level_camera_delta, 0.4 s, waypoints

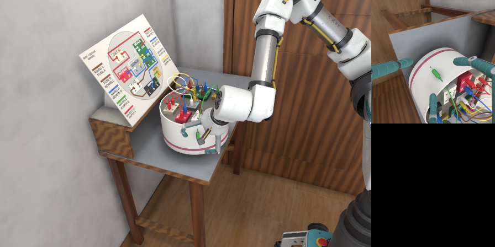R 8 646 751, -27 81 52, -37 -59 72, 87, tips 0 -50 200, 43 25 200, -43 25 200. Base. Camera 1553, -4 61 79, 100 7 0

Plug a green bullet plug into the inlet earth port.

R496514528474525498463t500520500i482490500m517490500 B500500500
